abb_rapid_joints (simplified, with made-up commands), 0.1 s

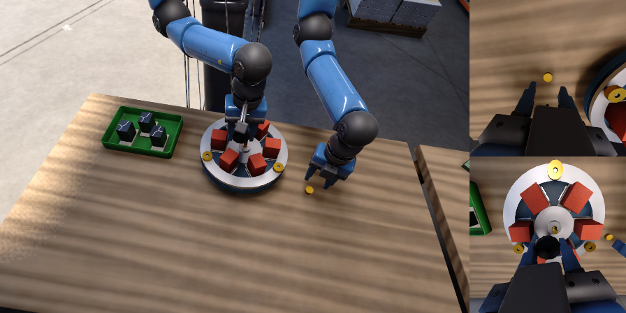R joints -36 13 94 0 -107 -143, 431 39 158, 0 0 -100, 2 100 0, 46. L joints 6 15 78 0 -93 -35, 527 261 82, 0 0 -100, -49 -87 0, 46. Torso joints 823. Base. Camera 838 -37 673, -54 9 -83, 4 100 8
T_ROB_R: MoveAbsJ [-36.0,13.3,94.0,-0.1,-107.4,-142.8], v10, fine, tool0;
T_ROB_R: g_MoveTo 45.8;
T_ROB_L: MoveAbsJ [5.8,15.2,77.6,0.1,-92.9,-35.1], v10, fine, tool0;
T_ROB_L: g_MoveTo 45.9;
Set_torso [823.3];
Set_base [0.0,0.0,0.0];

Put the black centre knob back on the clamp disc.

T_ROB_R: MoveAbsJ [-38.6,13.5,92.9,-0.1,-106.4,-160.6], v150, fine, tool0;
T_ROB_R: g_MoveTo 35.9;
T_ROB_L: MoveAbsJ [5.7,15.7,71.4,-0.2,-86.8,-34.2], v300, fine, tool0;
Set_base [0.1,0.0,0.0];
